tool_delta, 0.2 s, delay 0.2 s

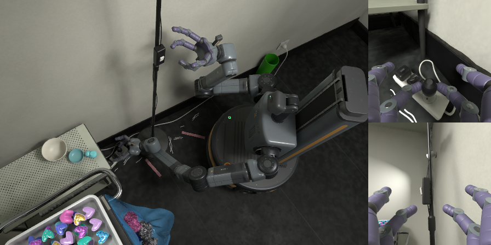R 86 903 644, -79 -50 -36, -41 0 91, 150, tips 22 -87 176, 22 82 176, -22 37 176, -22 -37 176. L -240 1881 532, -87 50 2, 2 -1 100, 125, tips 22 63 176, 22 -82 176, -22 -24 176, -22 24 177. Camera 1992, 10 93 36, 99 -11 0

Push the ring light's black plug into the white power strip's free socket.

R500500500500500500501t500500500i500500500m500500500r500500500 L481501510500500500500t500500500i500500500m500515495r500485495
